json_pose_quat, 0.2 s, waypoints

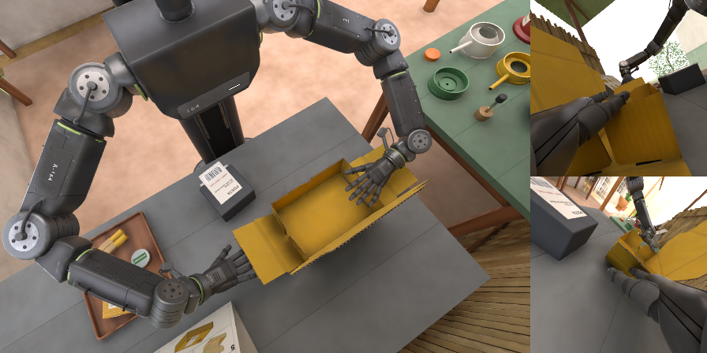R 469 -195 54, 0 8 -100, -2 100 8, 41, tips 58 74 73, 29 123 78, 5 132 82, -19 124 79, -41 104 69. L 449 234 35, -16 -63 -76, -33 76 -56, 40, tips 58 -74 73, 29 -122 79, 5 -131 83, -19 -123 80, -44 -105 65. Base. Camera 577 -101 800, -35 16 -92, 53 85 -6
{"right": {"position": [0.469, -0.195, 0.054], "rotation": [0.001, 0.009, -0.999, -0.042], "gripper": 0.041, "thumb": [0.058, 0.074, 0.073], "index": [0.029, 0.123, 0.078], "middle": [0.005, 0.132, 0.082], "ring": [-0.019, 0.124, 0.079], "little": [-0.041, 0.104, 0.069]}, "left": {"position": [0.449, 0.234, 0.035], "rotation": [0.130, 0.134, -0.929, 0.319], "gripper": 0.040, "thumb": [0.058, -0.074, 0.073], "index": [0.029, -0.122, 0.079], "middle": [0.005, -0.131, 0.083], "ring": [-0.019, -0.123, 0.080], "little": [-0.044, -0.105, 0.065]}, "base": [0.000, 0.000, 0.000]}

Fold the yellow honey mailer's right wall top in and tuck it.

{"right": {"position": [0.469, -0.217, 0.061], "rotation": [0.000, 0.009, -0.999, -0.036], "gripper": 0.040, "index": [0.029, 0.123, 0.079], "middle": [0.005, 0.133, 0.081], "little": [-0.042, 0.104, 0.069]}, "left": {"position": [0.448, 0.234, 0.030], "rotation": [0.136, 0.136, -0.929, 0.317], "gripper": 0.043, "thumb": [0.058, -0.072, 0.075], "index": [0.028, -0.123, 0.078], "middle": [0.005, -0.132, 0.081], "ring": [-0.019, -0.124, 0.079], "little": [-0.043, -0.103, 0.070]}}
